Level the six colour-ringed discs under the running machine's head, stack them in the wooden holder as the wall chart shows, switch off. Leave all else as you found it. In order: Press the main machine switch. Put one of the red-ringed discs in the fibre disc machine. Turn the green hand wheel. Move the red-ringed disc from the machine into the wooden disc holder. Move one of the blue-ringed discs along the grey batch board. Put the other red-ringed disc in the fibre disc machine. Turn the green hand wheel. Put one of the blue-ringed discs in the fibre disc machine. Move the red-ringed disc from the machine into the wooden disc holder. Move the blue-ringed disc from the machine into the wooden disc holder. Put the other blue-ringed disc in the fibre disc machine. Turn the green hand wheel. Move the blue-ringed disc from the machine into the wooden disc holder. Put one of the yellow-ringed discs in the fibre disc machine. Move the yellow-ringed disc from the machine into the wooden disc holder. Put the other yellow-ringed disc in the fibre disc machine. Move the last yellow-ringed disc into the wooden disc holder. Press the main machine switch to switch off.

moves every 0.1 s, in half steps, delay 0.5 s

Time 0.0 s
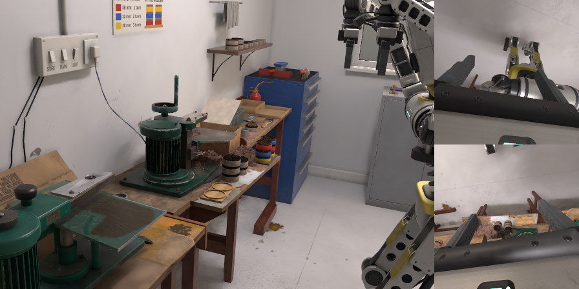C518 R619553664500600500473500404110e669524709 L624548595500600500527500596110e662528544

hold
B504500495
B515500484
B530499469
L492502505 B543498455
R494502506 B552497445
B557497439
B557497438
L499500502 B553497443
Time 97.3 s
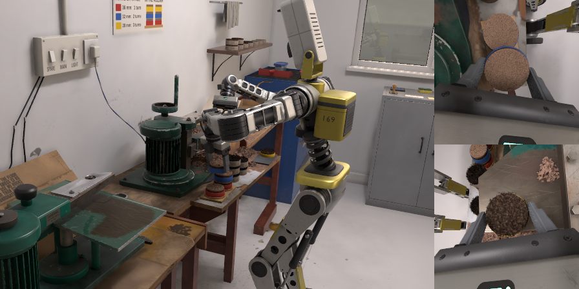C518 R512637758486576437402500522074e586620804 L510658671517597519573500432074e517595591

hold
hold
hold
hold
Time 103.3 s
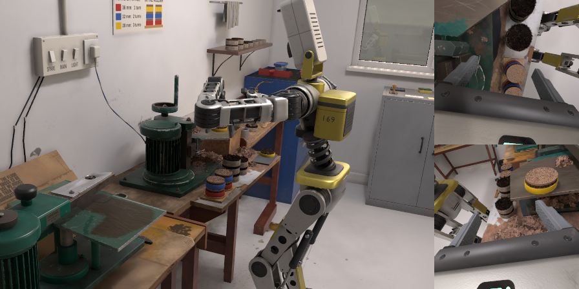C518 R541639779479541411403500523100e621627808 L509633708512597523590500456099e495592625

R554584542528500494500 L503490606502472501500e512482600
R549592538529500492500 L502492608500472500500e521482601
R543586537526500493500 L502492601502474501500e526482593
R527552522515498495500 L502496560502484501500e518494554
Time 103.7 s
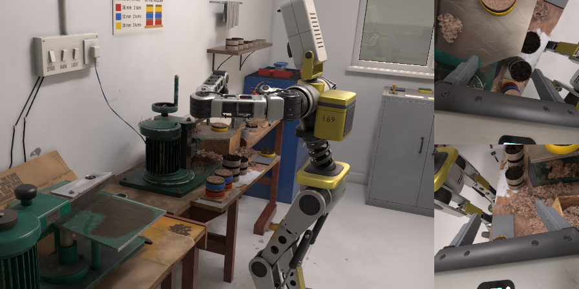C518 R560646791482560422403500523100e639615811 L511630732506597524597500476099e491590649

R510518506 L500498519e506500516
R500502500 Le499500497
hold
hold
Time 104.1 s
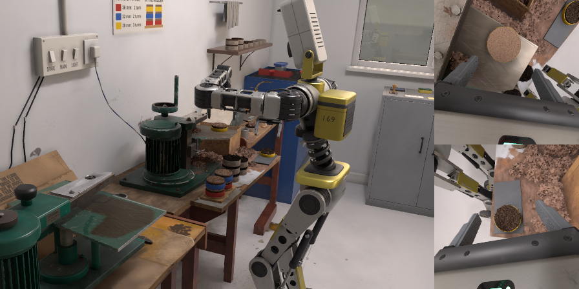C518 R571665800485575436403500522100e646610810 L512628755501597525600500497099e496586672

hold
hold
hold
hold
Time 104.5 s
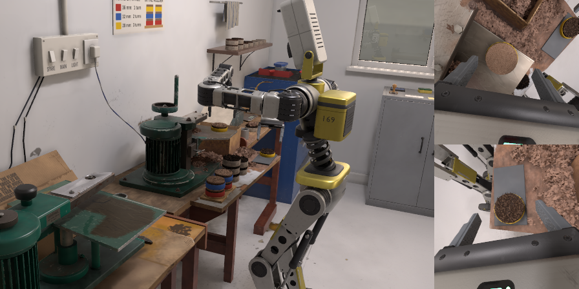C518 R573667801486577437402500522100e646610810 L512628758500597526600500499099e497586674

hold
hold
hold
hold
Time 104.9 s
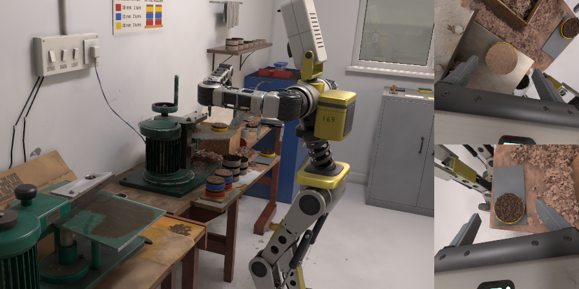C518 R573667801486577437402500522100e646610810 L512628758500597526600500499099e497586674

hold
hold
hold
hold
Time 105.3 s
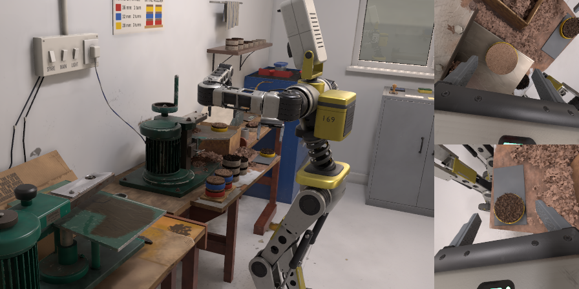C518 R573667801486577437402500522100e646610810 L512628758500597526600500499099e497586674

hold
hold
hold
hold
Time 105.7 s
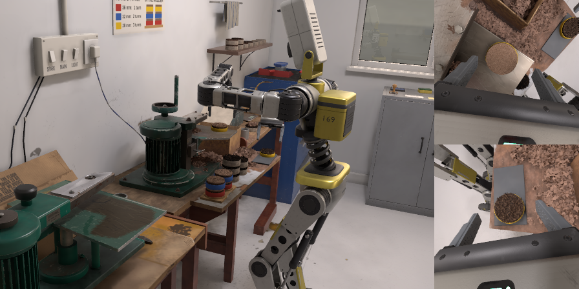C518 R573667801486577437402500522100e646610810 L512628758500597526600500499099e497586674

R496540483 L490538505
R493576470 L481574512
R492572471 L487574509
R495546482 L498550503
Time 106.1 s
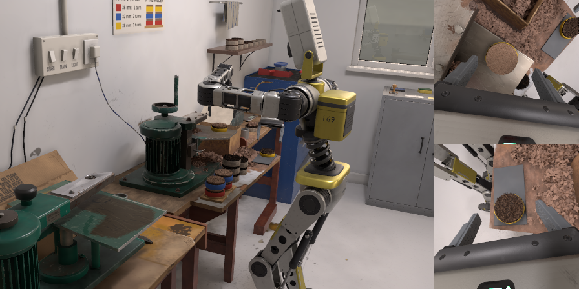C518 R573667801486577437402500522100e646610810 L512628758500597526600500499099e497586674

R498522492 L500526500
R499506497
hold
R500500500500500500470 L500498500500500500471
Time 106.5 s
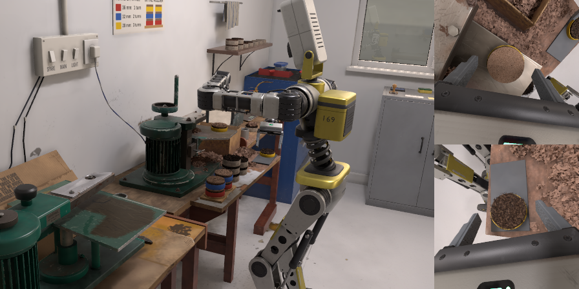C518 R571679796486576437402500522100e645617808 L509640759500597525600500499099e497592674

hold
hold
hold
R500496500 L501498498
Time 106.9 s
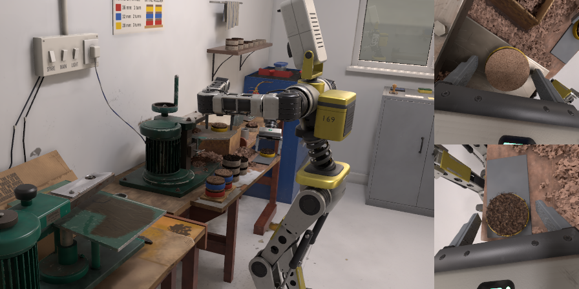C518 R571682795486576437402500522100e644619807 L509643759500597526600500499099e497594674

R500486500500500500494 L500486496500502500494
R497470498 L500474488500504500500
R487442491 L505470456500512500500
R475418484 L508472420501522498500e476488426
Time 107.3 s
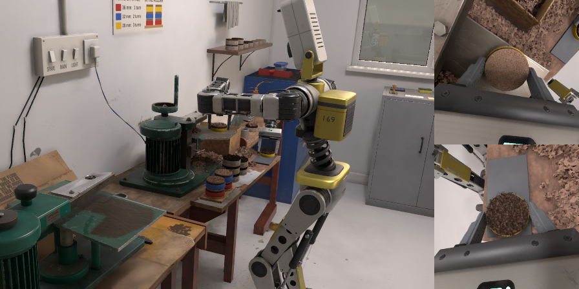C518 R571682795486576437402500522074e644619807 L509643759500597526600500499075e497594674

R470408481 L506484402501528498500e476492407
R470408481 L508500398498530499500
R470410483 L511506398498530499500
R469410482 L509508397498528499500
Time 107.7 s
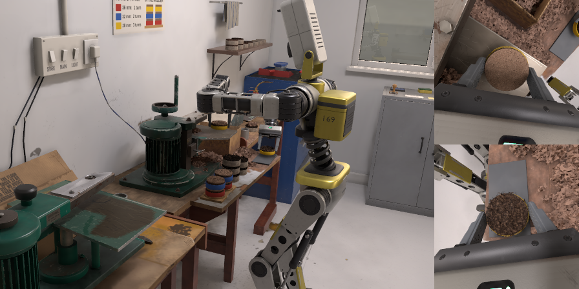C518 R570675794486576437402500522074e645616809 L510639755501597526600501494074e495592670

R465412477 L509512397498528499500
R460418474 L508516398500528500500
R446436466 L508522398500524500500
R431456456 L508528401498522499500
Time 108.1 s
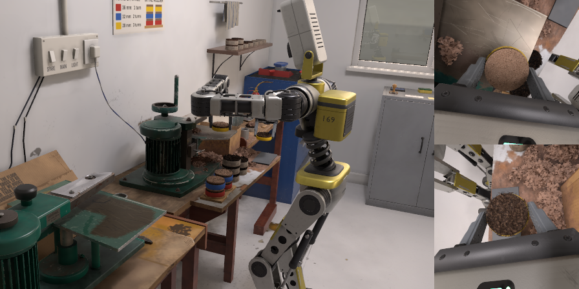C518 R563654790486577437402500522074e642612811 L511637733507596525596500473074e492592649

R421480452 L507532403498522499500
R417498452 L505536406498522499500e543500406
R416504449 L506544416500526500500e544496419
R416504449 L506548431500530500500e540502438
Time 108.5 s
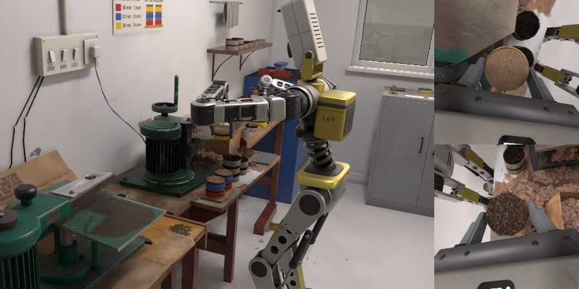C518 R554637784486577437402500522074e630615813 L513640710512596524589501454074e494595627

R416506449 L504532460500520500500
R418506450 L501510487
R418506450
R423506453
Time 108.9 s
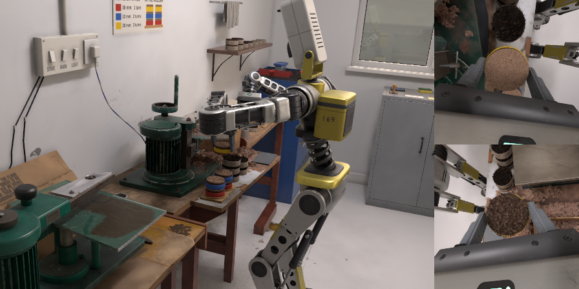C518 R536635773487577437402501521074e609622811 L514649690516596521579500439074e504596606

R452504472
hold
hold
R502500501
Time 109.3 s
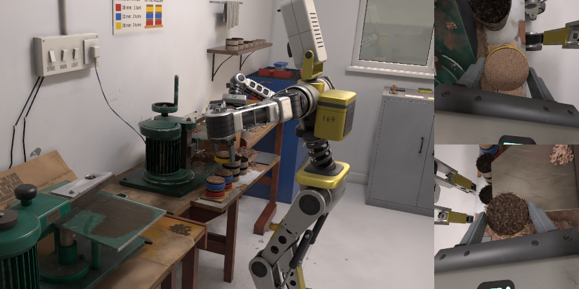C518 R517636762487576437402501521074e590623804 L515653685518596519573500432074e507596602

hold
hold
hold
hold
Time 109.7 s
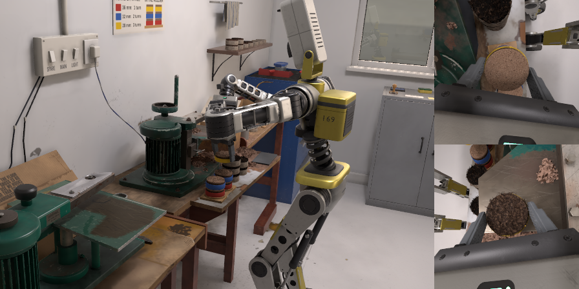C518 R511636758486577437402500522074e585623801 L515653685518596520573500432074e507596602

hold
hold
hold
hold
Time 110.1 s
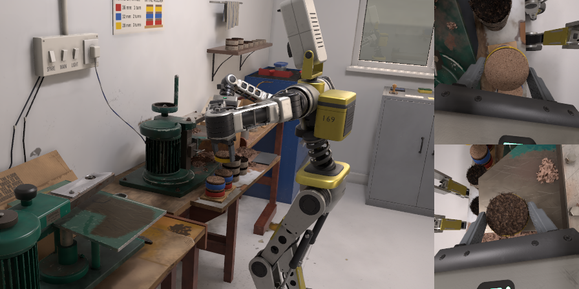C518 R511636758486577437402500522074e585623801 L515653685518596520573500432074e507596602

hold
hold
hold
hold
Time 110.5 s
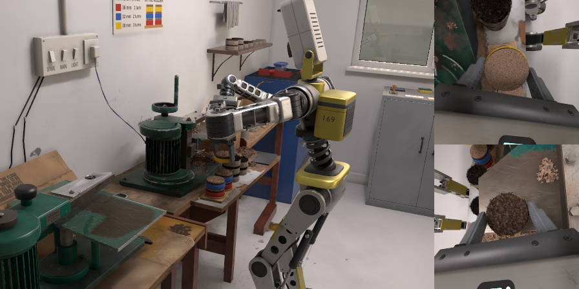C518 R511636758486576437402500522074e585623801 L515653685518596520573500432074e507596602

hold
hold
hold
hold
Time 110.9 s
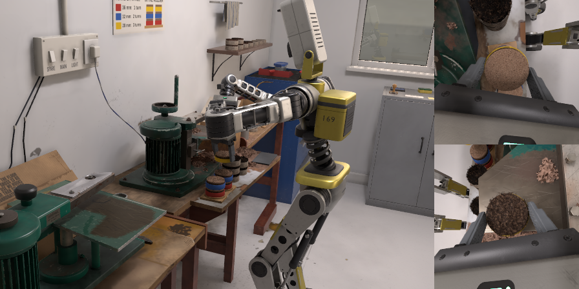C518 R511636758486576437402500522074e585623801 L515653685518596520573500432074e507596602

hold
R500510500 L500524500
R502520501 L502548501
R502524501 L502556501
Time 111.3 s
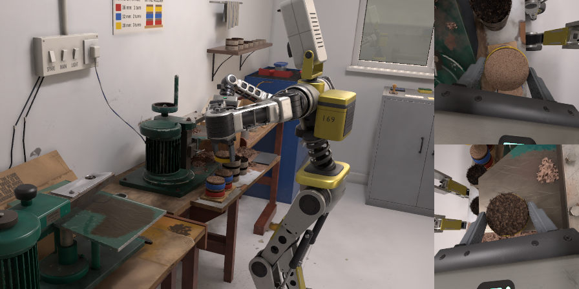C518 R511636758486577437402500522074e585623801 L515653685518596520573500432074e507596602

R503522499 L502550501499500502500
R501518498 L501532498
R500510500500502500510 L500514500500500500526
L500506500
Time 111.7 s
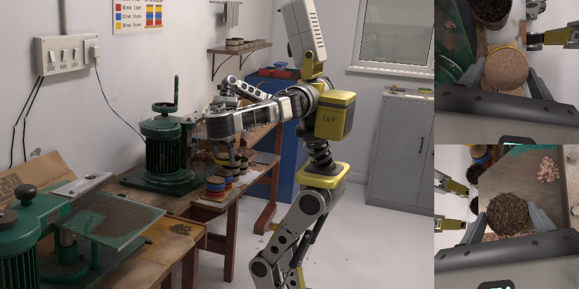C518 R511639758486576437402500522074e585624801 L515658685518596519573500432074e507598602

R500502500500500500500
hold
R500500500497500501500 L500492500
R498498499485500505500 L501462503
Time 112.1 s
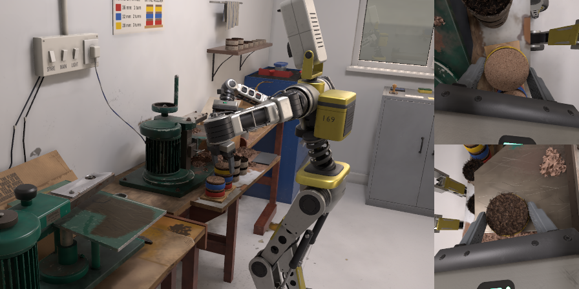C518 R512642758486576437403500522080e586625801 L515665685517597519573500432089e507601603

R499498497471500508500 L500432507
R501498498464500508500 L498420518
R499498497462500507500 L498422529
R498498496461500509500 L498428541
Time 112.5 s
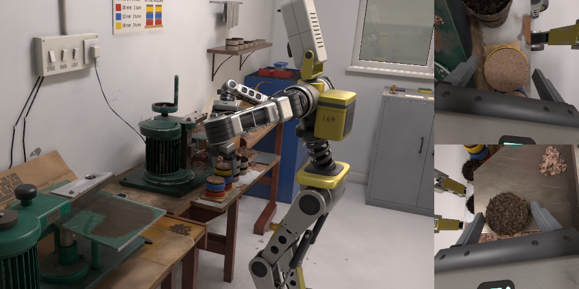C518 R512642758486576437403500522084e587626801 L515665685518597519573500432100e507601603

R499498497463500510500 L500436545e469478549
R501500498464500508500 L501462529
R499500497464500508500 L499488509
R498498496464500508500
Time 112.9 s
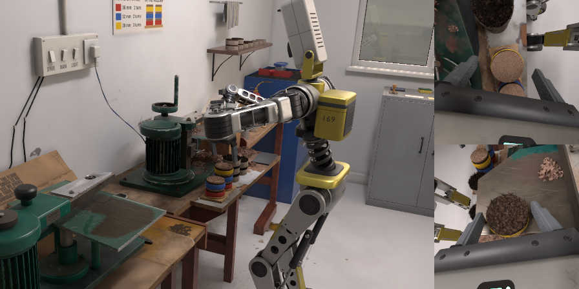C518 R511642758482557420403500522084e590631799 L515649689517597519573500432100e504597606

R499498497464500508500
R499500497463500510500
R497500498466500509500
R488500500478504505500
